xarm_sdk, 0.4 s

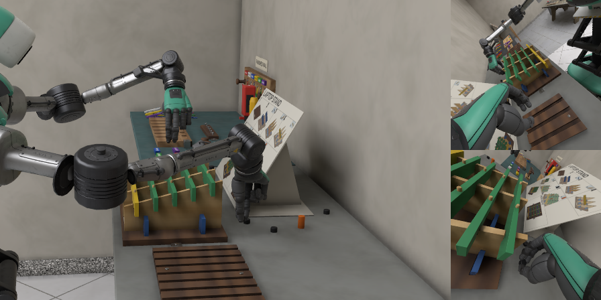R 669 -156 44, -1 0 -100, 43 90 0, 7, tips 15 35 124, 24 57 125, 7 58 126, -10 40 63, -21 39 57. L 586 255 140, 0 0 -100, 9 100 0, 18, tips 15 -31 124, 23 -64 126, 6 -63 125, -10 -40 66, -22 -39 59. Base. Camera 227 -1507 531, 28 93 -23, 96 -28 3
right.set_servo_cartesian([669.2, -156.4, 43.8, -179.9, -0.6, 154.7])
right.set_gripper_position(62)
right.move_thumb(15.4, 35.5, 124.1)
right.move_index(23.6, 56.8, 125.4)
right.move_middle(6.7, 58.0, 125.5)
right.move_ring(-9.7, 40.2, 62.7)
right.move_little(-20.8, 38.7, 56.8)
left.set_servo_cartesian([586.4, 255.0, 140.1, 179.9, -0.2, 174.8])
left.set_gripper_position(159)
left.move_thumb(15.2, -30.6, 124.3)
left.move_index(23.3, -63.7, 125.7)
left.move_middle(6.2, -63.4, 125.5)
left.move_ring(-9.9, -40.3, 65.9)
left.move_little(-21.6, -39.2, 59.4)
base.move(0.0, 0.0, 0.0)

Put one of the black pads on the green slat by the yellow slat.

right.set_servo_cartesian([636.2, -112.0, 148.2, -179.9, -0.7, 156.7])
right.set_gripper_position(0)
right.move_thumb(16.0, 48.1, 119.9)
right.move_index(22.3, 51.2, 123.5)
right.move_middle(6.0, 51.4, 122.6)
right.move_ring(-9.7, 40.2, 58.7)
right.move_little(-20.5, 38.8, 53.4)
left.set_servo_cartesian([586.1, 255.3, 140.0, 179.9, -0.2, 174.8])
left.set_gripper_position(158)
left.move_thumb(15.4, -30.3, 124.3)
left.move_index(23.4, -63.5, 124.8)
left.move_middle(6.2, -62.7, 124.7)
left.move_ring(-10.0, -40.1, 65.5)
left.move_little(-21.6, -39.5, 58.9)
base.move(-0.1, 0.0, 0.0)
